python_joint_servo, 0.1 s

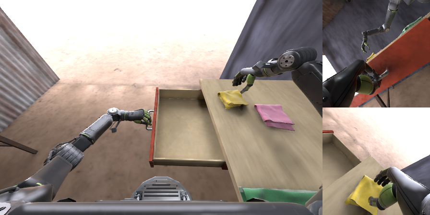R joints 66 65 -48 87 74 -73 7, 553 -411 921, 0 1 -100, 99 15 0, 44, tips 15 17 124, 21 77 125, 4 76 126, -13 77 121, -28 79 110. L joints 36 29 -46 60 132 -72 -102, 473 73 701, -1 -71 -71, 2 70 -71, 0, tips 16 -42 123, 24 -50 126, 5 -45 123, -12 -47 122, -28 -55 109. Torso joints 311. Base. Head 0 49. Camera 100 -2 1277, 66 0 -75, 0 -100 0
right.servo_j([1.154, 1.138, -0.831, 1.522, 1.292, -1.272, 0.130])
right.gripper.move(0.044)
right.move_thumb(0.015, 0.017, 0.124)
right.move_index(0.021, 0.077, 0.125)
right.move_middle(0.004, 0.076, 0.126)
right.move_ring(-0.013, 0.077, 0.121)
right.move_little(-0.028, 0.079, 0.110)
left.servo_j([0.634, 0.502, -0.796, 1.047, 2.298, -1.257, -1.783])
left.gripper.move(0.000)
left.move_thumb(0.016, -0.042, 0.123)
left.move_index(0.024, -0.050, 0.126)
left.move_middle(0.005, -0.045, 0.123)
left.move_ring(-0.012, -0.047, 0.122)
left.move_little(-0.028, -0.055, 0.109)
torso.move(0.311)
base.move(0.000, 0.000, 0.000)
head.move(0.000, 0.850)

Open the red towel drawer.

left.servo_j([0.635, 0.507, -0.790, 1.036, 2.301, -1.272, -1.788])
left.move_thumb(0.019, -0.066, 0.111)
left.move_index(0.019, -0.034, 0.119)
left.move_middle(0.004, -0.042, 0.121)
left.move_little(-0.028, -0.053, 0.109)
